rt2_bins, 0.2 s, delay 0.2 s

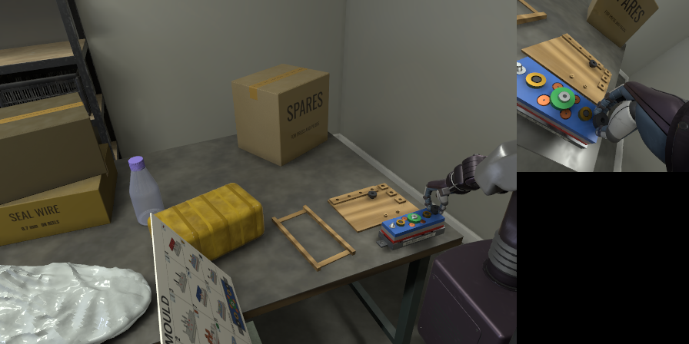R 479 -208 75, 0 0 -100, 100 7 0, 16, tips 3 21 103, 21 44 104, 7 54 106, -8 35 48, -18 34 43. Base. Camera -256 405 741, 84 -14 -52, -20 -98 -7

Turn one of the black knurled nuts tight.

0 129 129 128 128 128 103 255 129 128 127 128 128 128 128 128 128 128 128 128 128 128 128 128 128 128
